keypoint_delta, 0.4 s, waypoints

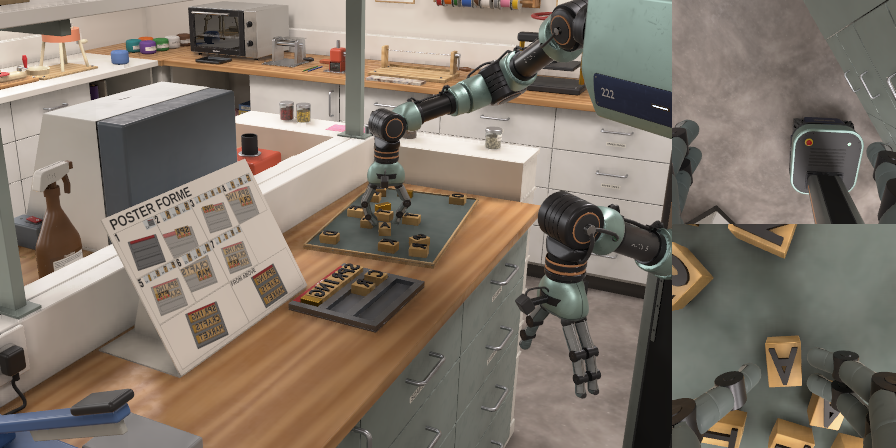R 121 712 1898, 0 100 0, -100 0 5, 36, tips 0 -27 145, 12 26 147, -12 26 147. L 337 653 1109, 0 100 0, -41 0 91, 126, tips 0 75 145, 12 -74 147, -12 -74 147. Base. Camera 760, 0 36 93, 100 0 0

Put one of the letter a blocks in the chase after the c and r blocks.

R500520500506500501497500500t500500500i500499500m500501500 L500500500 B500500500
